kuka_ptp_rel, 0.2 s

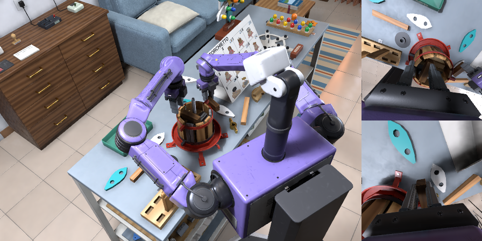R joints 107 13 52 57 99 87 3, 635 -132 117, -1 0 -100, 8 -100 0, 24. L joints 116 24 76 83 -30 -111 -53, 531 79 260, 0 0 -100, 58 -82 -1, 38. Torso joints 723. Base. Camera -360 457 1206, 63 -27 -73, -49 -87 -10

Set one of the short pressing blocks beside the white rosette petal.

R: PTP_REL {A1 -4.39, A2 -1.29, A3 -0.44, A4 -2.29, A5 -0.06, A6 -3.28, A7 2.96}
R: GRIP(0.0)
L: PTP_REL {A1 -3.95, A2 -1.36, A3 0.84, A4 0.30, A5 -5.02, A6 3.22, A7 -4.98}
